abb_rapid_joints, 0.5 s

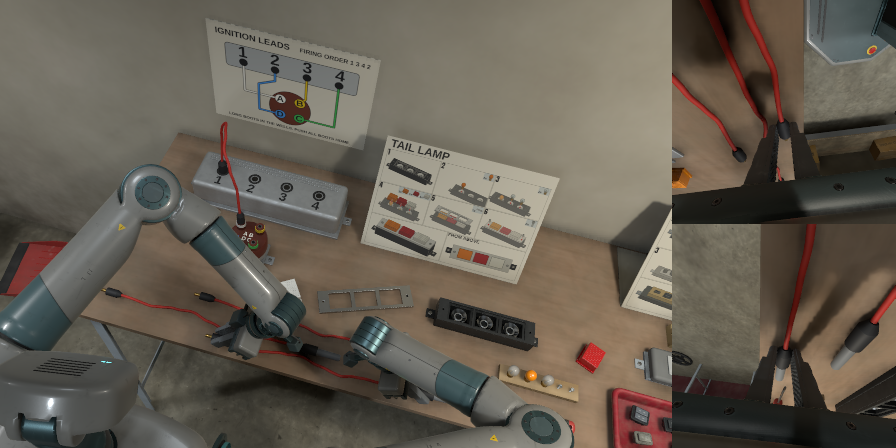R joints 103 69 -123 136 -115 105 -23, 407 -497 18, 1 -58 -82, 100 2 0, 21. L joints 107 -14 -118 104 -68 89 17, 401 -20 20, 0 58 -82, -100 -1 -1, 17. Torso joints 618. Base. Camera -49 -296 1221, 57 7 -82, 25 -96 9
T_ROB_R: MoveAbsJ [103.3,68.8,-122.5,136.1,-115.4,105.3,-22.9], vmax, fine, tool0;
T_ROB_R: g_MoveTo 21.2;
T_ROB_L: MoveAbsJ [107.1,-14.0,-118.0,103.9,-67.9,89.2,17.4], vmax, fine, tool0;
T_ROB_L: g_MoveTo 17.4;
Set_torso [617.7];
Set_base [0.0,0.0,0.0];

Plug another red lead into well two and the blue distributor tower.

T_ROB_R: MoveAbsJ [110.4,67.6,-115.5,134.4,-102.7,106.9,-25.4], vmax, fine, tool0;
T_ROB_R: g_MoveTo 1.1;
T_ROB_L: MoveAbsJ [113.0,-7.4,-112.2,107.1,-65.7,90.2,15.0], vmax, fine, tool0;
T_ROB_L: g_MoveTo 0.1;
Set_base [-0.1,-0.1,0.0];
